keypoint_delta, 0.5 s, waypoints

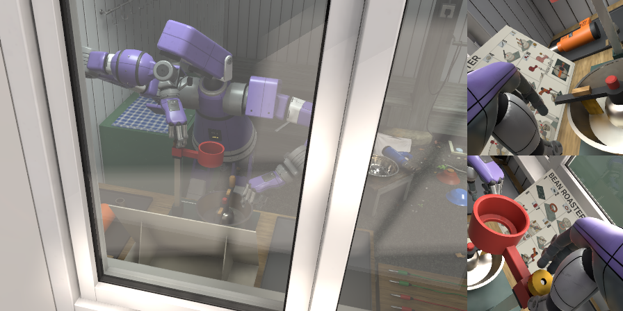R -145 771 1367, -2 100 0, 36 1 -93, 38, tips 15 20 124, 24 73 126, 6 73 125, -10 41 63. L 101 929 1239, -25 97 -7, 92 26 29, 23, tips 15 -20 124, 15 -73 125, 7 -44 74, -10 -40 66. Base. Camera 1087, 2 51 86, 100 -5 0

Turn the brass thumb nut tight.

R500501502459499470538501528t500497500i500504500m500503500r500499502 L500500500504501502496498499t500500500i500499500m500500500r500500500 B500500500
